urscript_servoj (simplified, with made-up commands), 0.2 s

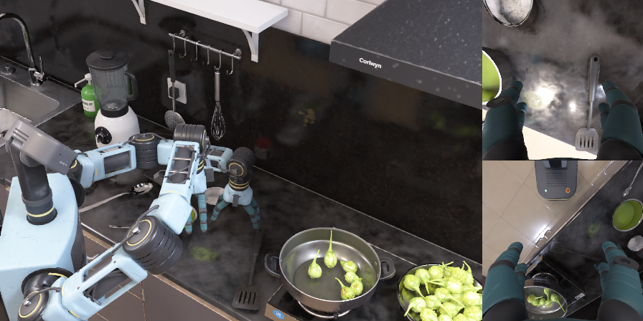R joints 124 3 -93 75 123 -97 -16, 407 62 334, 0 0 -100, 0 100 0, 112, tips 19 -66 131, 19 66 131, -19 66 131, -19 -66 131. L joints 74 40 -68 77 -107 102 13, 550 268 107, -5 8 -100, 94 -35 -7, 112, tips 19 66 131, 19 -66 131, -19 -66 131, -19 66 131. Torso joints 699. Camera 324 -1114 1372, 14 79 -60, 99 -16 1
right: servoj([2.1682, 0.0453, -1.6169, 1.3139, 2.1527, -1.7014, -0.2767])
right: rq_move(0)
right: set_thumb([0.019, -0.066, 0.131])
right: set_index([0.019, 0.066, 0.131])
right: set_middle([-0.019, 0.066, 0.131])
right: set_ring([-0.019, -0.066, 0.131])
left: servoj([1.2859, 0.7058, -1.1893, 1.3483, -1.8680, 1.7874, 0.2197])
left: rq_move(0)
left: set_thumb([0.019, 0.066, 0.131])
left: set_index([0.019, -0.066, 0.131])
left: set_middle([-0.019, -0.066, 0.131])
left: set_ring([-0.019, 0.066, 0.131])
set_torso([0.699])

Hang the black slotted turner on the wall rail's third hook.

right: servoj([2.1673, 0.0441, -1.6172, 1.3136, 2.1524, -1.6997, -0.2760])
left: servoj([1.3840, 0.5469, -1.3280, 1.3077, -1.9986, 1.7813, 0.3657])
